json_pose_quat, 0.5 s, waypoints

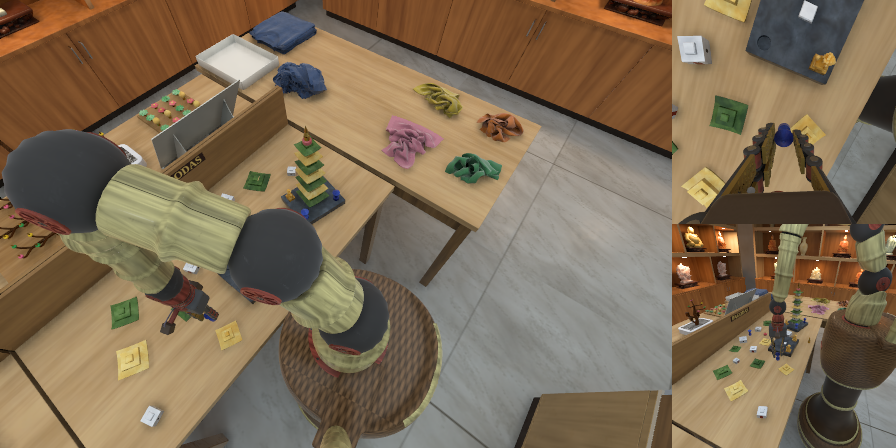R 451 93 884, -1 0 -100, -98 -21 1, 27. Base. Camera 7 133 1829, 21 -45 -87, -90 -43 0
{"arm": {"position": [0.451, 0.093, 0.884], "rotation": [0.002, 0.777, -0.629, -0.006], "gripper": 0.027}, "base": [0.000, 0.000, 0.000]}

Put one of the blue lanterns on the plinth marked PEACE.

{"arm": {"position": [0.502, -0.031, 0.892], "rotation": [0.004, 0.778, -0.629, -0.003], "gripper": 0.019}}
